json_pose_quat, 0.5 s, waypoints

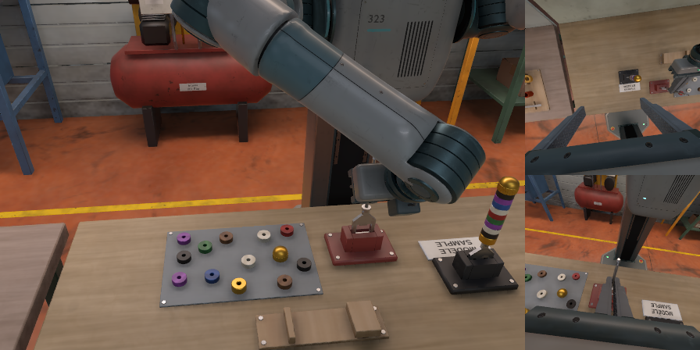R 492 -166 884, -70 2 -71, 3 100 1, 5. L 533 112 1103, 0 0 -100, 0 -100 0, 128. Camera 1049 -417 1333, -81 10 -57, 13 99 0
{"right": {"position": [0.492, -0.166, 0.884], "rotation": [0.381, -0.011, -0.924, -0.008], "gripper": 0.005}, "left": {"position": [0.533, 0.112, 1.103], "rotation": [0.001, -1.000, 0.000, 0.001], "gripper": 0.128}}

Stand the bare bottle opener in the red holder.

{"right": {"position": [0.492, -0.166, 0.870], "rotation": [0.381, -0.011, -0.924, -0.009], "gripper": 0.000}, "left": {"rotation": [0.000, -1.000, 0.000, 0.001]}}
